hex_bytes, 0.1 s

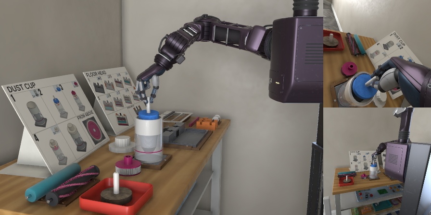R -43 173 1104, 0 100 0, -98 0 -21, 4, tips 13 29 105, 21 45 106, 5 46 104, -9 36 47, -18 35 43. Base. Camera 381, 0 18 98, 100 0 0

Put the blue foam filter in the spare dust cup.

7FF7FB848800800800FFF800800800800800800800800800800800800800800800800800800
